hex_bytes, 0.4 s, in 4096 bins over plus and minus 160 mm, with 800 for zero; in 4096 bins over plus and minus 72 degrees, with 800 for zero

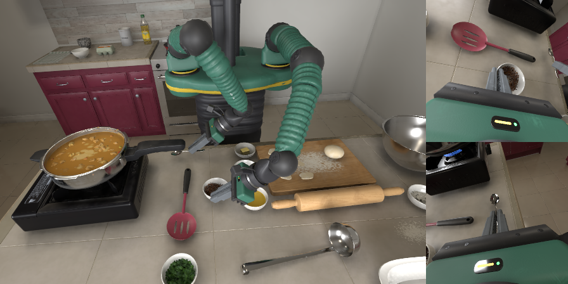R -115 586 735, -78 62 -9, -11 0 99, 6. L -23 590 489, -69 70 19, 6 -21 98, 5. Base. Camera 626, -3 60 80, 100 5 0

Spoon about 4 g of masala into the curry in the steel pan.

81069E57989373471EFFF800800800800800800FFD800800800
